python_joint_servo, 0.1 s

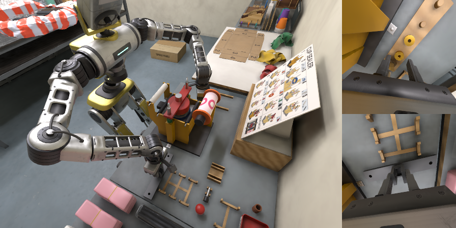R joints 92 55 -122 103 83 -60 48, 411 -279 49, 0 0 -100, 3 -100 0, 34. L joints 73 44 -94 101 75 -76 -98, 429 185 61, 0 0 -100, -39 92 0, 44. Torso joints 376. Base. Camera 624 -506 749, -33 58 -74, 89 45 -5
right.servo_j([1.599, 0.955, -2.130, 1.798, 1.455, -1.049, 0.838])
right.gripper.move(0.034)
left.servo_j([1.274, 0.766, -1.649, 1.755, 1.303, -1.331, -1.717])
left.gripper.move(0.044)
torso.move(0.376)
base.move(0.000, 0.000, 0.000)

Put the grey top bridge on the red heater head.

right.servo_j([1.629, 0.971, -2.118, 1.827, 1.467, -1.083, 0.842])
right.gripper.move(0.000)
left.servo_j([1.274, 0.768, -1.649, 1.758, 1.303, -1.330, -1.716])
